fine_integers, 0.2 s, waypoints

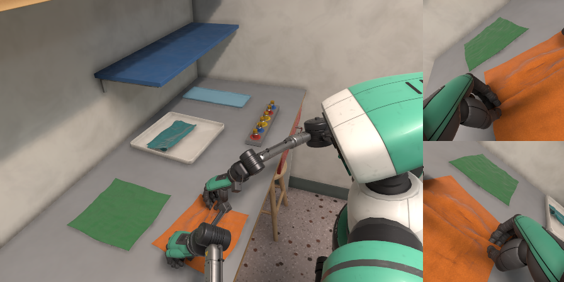R 511 -111 15, 3 11 -99, 100 6 3, 0, tips 17 45 120, 20 61 125, 4 59 125, -13 56 122, -28 58 109. L 515 89 15, 3 -11 -99, -100 8 -4, 1, tips 15 -39 124, 21 -54 125, 4 -57 125, -12 -50 122, -27 -52 109. Base. Camera 213 526 760, 35 -75 -56, -92 -40 -5
51121,-11128,1548,-21113,-22438,-1553,0,1670,4537,12008,2019,6058,12465,363,5923,12470,-1269,5581,12153,-2802,5751,10908,51467,8919,1525,20930,-22631,1601,142,1531,-3933,12401,2144,-5425,12518,406,-5725,12458,-1228,-5010,12188,-2721,-5217,10936,0,0,0

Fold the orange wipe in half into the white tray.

51003,-11162,1408,-20747,-21758,-447,1641,1478,2906,12447,2105,6427,12504,413,6416,12496,-1271,6521,12158,-2808,6479,10909,51792,8886,1815,21202,-23009,2323,1506,1532,-2899,12399,2143,-6441,12511,405,-6444,12463,-1228,-6571,12184,-2837,-6579,10934,-37,47,0
